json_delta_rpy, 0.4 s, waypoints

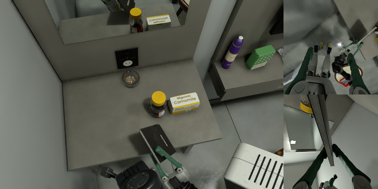R 414 -263 174, 89 -23 40, 44 69 -57, 12. L 377 -93 312, -1 0 -100, 0 -100 0, 124. Camera 333 -45 1120, 25 -38 -89, -84 -55 0

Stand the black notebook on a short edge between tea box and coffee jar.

{"right": {"position": {"x": -20.1, "y": -96.2, "z": 22.0}, "rotation": {"roll": 22.7, "pitch": -6.2, "yaw": -11.9}, "grip": 0.00}, "left": {"position": {"x": -0.1, "y": 0.0, "z": 0.1}}}
